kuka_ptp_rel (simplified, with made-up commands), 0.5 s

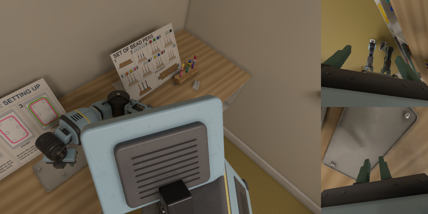R joints 111 36 -71 94 -99 102 -40, 556 -192 843, 0 0 -100, -100 -10 0, 22. L joints 152 38 -78 124 126 -100 92, 340 135 1045, 0 0 -100, 0 -100 0, 110. Torso joints 308. Base. Camera 216 66 1741, -4 -55 -83, -100 -5 8

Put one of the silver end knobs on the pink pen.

R: PTP_REL {A1 0.00, A2 -5.94, A3 -1.69, A4 -7.35, A5 -2.26, A6 -2.00, A7 -2.35}
